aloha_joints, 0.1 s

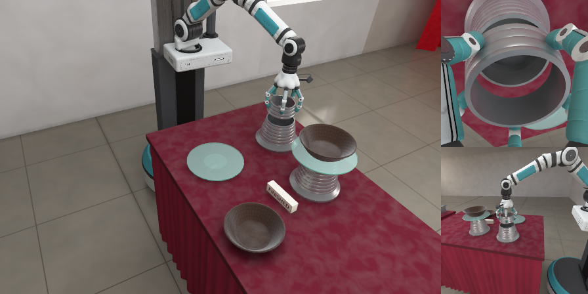R joints -18 39 76 -7 62 94, 687 180 189, 8 -8 -99, 29 -95 10, 111, tips 0 -63 146, 61 -20 147, 38 52 147, -37 51 147, -59 -20 147. Torso joints 625. Base. Camera 1663 -649 945, -68 37 -63, 45 89 5
[-0.318, 0.688, 1.328, -0.116, 1.074, 1.647, 0.70, 0.000, -0.063, 0.146, 0.061, -0.020, 0.147, 0.038, 0.052, 0.147, -0.037, 0.051, 0.147, -0.059, -0.020, 0.147, 0.625, 0.000, 0.000, 0.000]

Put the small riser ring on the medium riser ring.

[-0.317, 0.704, 1.329, -0.113, 1.045, 1.666, 0.61, 0.000, -0.028, 0.139, 0.013, -0.004, 0.133, 0.008, 0.011, 0.133, -0.007, 0.009, 0.131, -0.013, -0.003, 0.133, 0.625, 0.000, 0.000, 0.000]
